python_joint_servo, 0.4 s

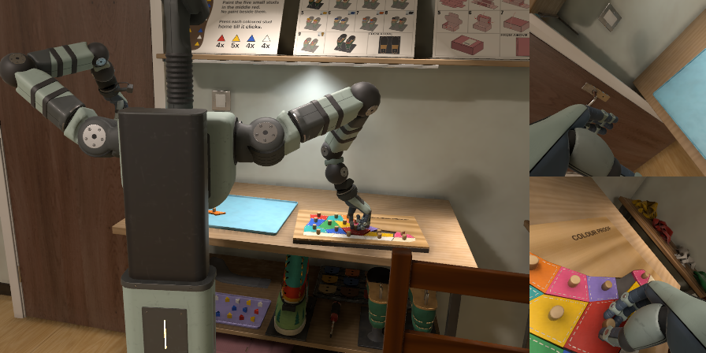R joints 142 59 -3 119 57 23 47, 334 -494 816, 10 12 -99, -2 -99 -12, 7, tips 12 27 105, 20 46 106, 5 46 104, -9 35 53. L joints 167 58 45 120 72 -12 -34, 440 300 1116, 0 0 -100, -100 0 0, 81, tips 13 10 103, 18 -89 104, 3 -89 105, -11 -90 102. Torso joints 704. Base. Camera -1097 -281 1364, 96 6 -26, 6 -100 2
right.servo_j([2.480, 1.023, -0.055, 2.076, 0.994, 0.404, 0.819])
right.gripper.move(0.007)
right.move_thumb(0.012, 0.027, 0.105)
right.move_index(0.020, 0.046, 0.106)
right.move_middle(0.005, 0.046, 0.104)
right.move_ring(-0.009, 0.035, 0.053)
left.servo_j([2.913, 1.019, 0.784, 2.101, 1.253, -0.212, -0.595])
left.gripper.move(0.081)
left.move_thumb(0.013, 0.010, 0.103)
left.move_index(0.018, -0.089, 0.104)
left.move_middle(0.003, -0.089, 0.105)
left.move_ring(-0.011, -0.090, 0.102)
torso.move(0.704)
base.move(0.000, 0.000, 0.000)

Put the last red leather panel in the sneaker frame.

right.servo_j([2.617, 1.087, -0.156, 2.074, 0.947, 0.383, 0.724])
right.gripper.move(0.000)
right.move_thumb(0.013, 0.032, 0.104)
right.move_index(0.020, 0.045, 0.105)
right.move_middle(0.005, 0.046, 0.105)
left.servo_j([2.914, 1.016, 0.786, 2.102, 1.254, -0.213, -0.592])
